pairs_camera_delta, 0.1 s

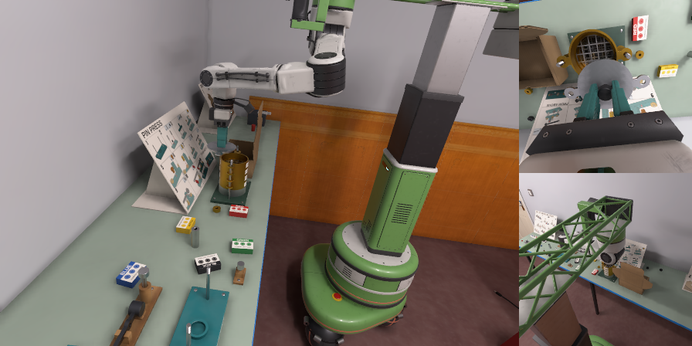R -129 -107 1048, -10 89 44, -3 44 -90, 25. Base. Camera 586, 10 -89 -44

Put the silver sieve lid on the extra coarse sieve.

position x=+37 y=-2 z=+11 rotation rx=-0.3 ry=+3.3 rz=+1.1 grip=-23
